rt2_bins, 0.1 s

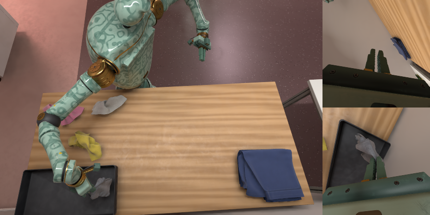R 312 -690 238, 30 -19 -94, 90 -28 34, 5. L 445 179 225, 43 -89 -16, 64 42 -64, 8. Base. Camera 558 -502 1108, -18 31 -93, 87 49 0

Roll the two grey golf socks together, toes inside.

0 129 130 137 129 122 130 239 128 128 128 128 128 128 234 128 128 128
